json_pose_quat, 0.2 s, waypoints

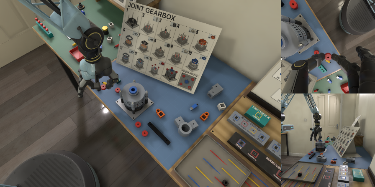R 586 -132 91, -1 0 -100, -67 74 1, 17, tips 0 -21 175, 30 95 176, 0 19 177, -30 95 176. Camera 331 -525 746, 41 31 -86, 58 -82 -2
{"arm": {"position": [0.586, -0.132, 0.091], "rotation": [0.005, 0.360, -0.933, -0.002], "gripper": 0.017, "thumb": [0.000, -0.021, 0.175], "index": [0.030, 0.095, 0.176], "middle": [0.000, 0.019, 0.177], "ring": [-0.030, 0.095, 0.176]}}

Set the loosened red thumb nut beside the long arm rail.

{"arm": {"position": [0.585, -0.131, 0.030], "rotation": [0.003, 0.360, -0.933, -0.002], "gripper": 0.002, "thumb": [0.000, -0.009, 0.171], "middle": [0.000, 0.000, 0.170]}}
